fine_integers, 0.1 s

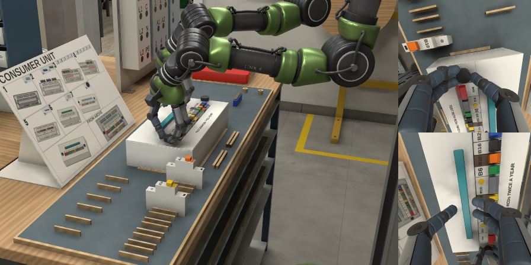R 564 137 1009, 0 0 -100, -99 12 0, 25, tips 0 -21 145, 12 21 146, -12 21 147. L 531 296 987, 0 0 -100, 94 -35 0, 16, tips 0 17 145, 12 -16 146, -12 -16 146. Base. Camera 214 1382 1509, 20 -89 -41, -97 -22 1
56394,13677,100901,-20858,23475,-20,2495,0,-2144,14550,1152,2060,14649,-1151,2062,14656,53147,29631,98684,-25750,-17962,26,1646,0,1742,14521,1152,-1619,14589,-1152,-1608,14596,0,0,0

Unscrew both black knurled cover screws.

54655,9759,101404,-18122,25669,-21,2501,0,-2135,14553,1151,2083,14688,-1152,2074,14651,53131,29643,98692,-25747,-17959,29,152,0,859,14243,1151,-964,14354,-1151,-952,14355,-3,17,4
